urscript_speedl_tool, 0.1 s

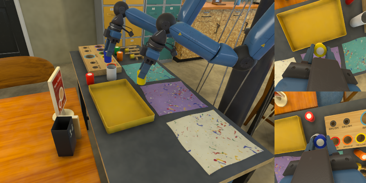R -140 361 923, -31 94 -15, -41 0 91, 40. L 39 361 706, -34 94 1, 5 0 100, 40. Base. Camera 509, 3 54 84, 100 -5 0

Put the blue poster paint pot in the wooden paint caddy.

speedl(in_tool([0.001, 0.106, 0.001, -0.02, -0.01, 0.14]), a=5) # right
rq_move(161) # right
speedl(in_tool([0.018, 0.022, 0.006, -0.01, -0.02, 0.07]), a=5) # left
rq_move(161) # left
set_base([0.000, 0.000, 0.00])
